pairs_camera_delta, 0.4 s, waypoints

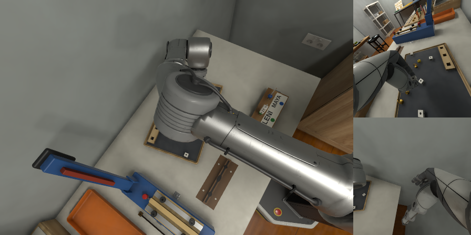R 226 -401 455, 13 34 93, -63 -70 34, 104, tips 9 -10 133, 25 112 135, 7 113 135, -11 113 131. L 54 -49 751, -2 34 94, -1 -94 34, 4, tips 16 -35 134, 17 -63 136, 7 -48 69, -11 -45 62. Camera 778, -13 -34 -93

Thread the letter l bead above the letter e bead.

R: position x=+0 y=+0 z=+0 rotation rx=+0.0 ry=-0.1 rz=+0.0 | L: position x=+83 y=-4 z=-38 rotation rx=-2.4 ry=-5.0 rz=-14.8 grip=-4 thumb thumb_x=+1 thumb_y=-7 thumb_z=-1 index index_x=+1 index_y=+8 index_z=-2 middle middle_x=+0 middle_y=+0 middle_z=+0 ring ring_x=+0 ring_y=+0 ring_z=+0
